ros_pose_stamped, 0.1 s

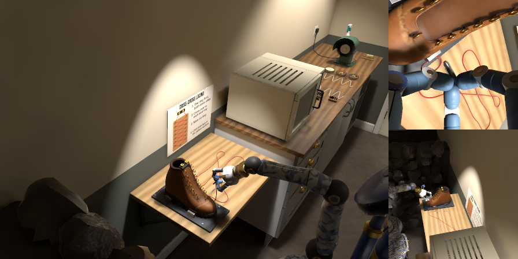R 567 -3 971, 65 -11 -75, 31 -87 39, 3, tips 0 -9 133, 10 6 133, -8 2 133. Base. Camera 121 1125 2038, 38 -75 -54, -87 -48 5
pose: {position: {x: 0.5673, y: -0.0034, z: 0.9715}, orientation: {x: 0.911, y: 0.216, z: 0.323, w: 0.137}}
gripper: {position: 0.0030}
thumb: {thumb_x: 0.0000, thumb_y: -0.0086, thumb_z: 0.1328}
index: {index_x: 0.0101, index_y: 0.0062, index_z: 0.1329}
middle: {middle_x: -0.0077, middle_y: 0.0023, middle_z: 0.1327}
base: {forward: 0.0000, left: 0.0000, turn_left: 0.000}

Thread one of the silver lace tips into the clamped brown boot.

pose: {position: {x: 0.5712, y: 0.0032, z: 0.9351}, orientation: {x: 0.911, y: 0.216, z: 0.323, w: 0.136}}
gripper: {position: 0.0000}
thumb: {thumb_x: 0.0000, thumb_y: -0.0056, thumb_z: 0.1303}
index: {index_x: 0.0048, index_y: 0.0022, index_z: 0.1295}
middle: {middle_x: -0.0030, middle_y: 0.0023, middle_z: 0.1298}
